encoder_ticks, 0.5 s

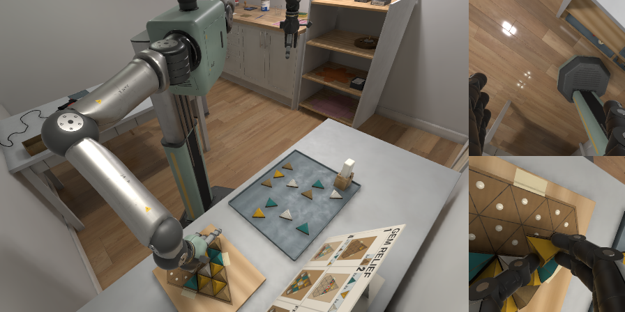R joints 85 103 -121 89 -59 26 -6, 225 -571 920, 2 43 -90, 16 89 42, 16, tips 0 -17 145, 23 14 147, 0 16 147, -23 79 145. L joints 0 123 2 128 -69 26 -136, 367 422 1194, 0 0 -100, 0 -100 0, 126, tips 0 76 145, 23 -74 147, 0 -74 147, -23 -74 147. Torso joints 869. Base. Camera 465 -870 1653, -24 69 -68, 96 26 -7
3015,3225,672,3064,1372,2348,1982,16,0,-17,145,23,14,147,0,16,147,-23,79,145,2047,3445,2068,3507,1260,2346,497,126,0,76,145,23,-74,147,0,-74,147,-23,-74,147,869,0,0,2048

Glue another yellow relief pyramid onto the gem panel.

3021,3242,640,3072,1426,2345,2033,1,0,-11,143,23,10,146,0,9,145,-23,78,145,2047,3445,2067,3507,1260,2346,497,126,0,76,145,23,-74,147,0,-74,147,-23,-74,147,869,0,0,2048
